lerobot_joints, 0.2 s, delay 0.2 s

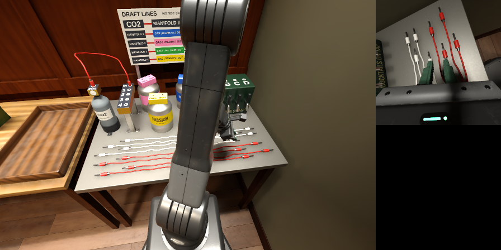R joints 21 31 126 -89 28 -19, 405 -243 120, 15 -55 -82, -97 9 -24, 21. Torso joints 403. Base. Head -2 45. Camera -88 -4 697, 71 -3 -71, -4 -100 0
{"j1.pos": 20.8, "j2.pos": 30.7, "j3.pos": 126.1, "j4.pos": -88.7, "j5.pos": 27.5, "j6.pos": -18.7, "grip.pos": 19, "t1.pos": 403.1, "forward.pos": 0.0, "left.pos": 0.0, "turn_left.pos": 0.0, "pan.pos": -2.5, "tilt.pos": 45.0}

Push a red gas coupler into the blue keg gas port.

{"j1.pos": 33.1, "j2.pos": 42.0, "j3.pos": 122.5, "j4.pos": -115.9, "j5.pos": 37.1, "j6.pos": -13.3, "grip.pos": 19, "t1.pos": 403.1, "forward.pos": 0.1, "left.pos": 0.0, "turn_left.pos": 0.0, "pan.pos": -2.4, "tilt.pos": 45.0}
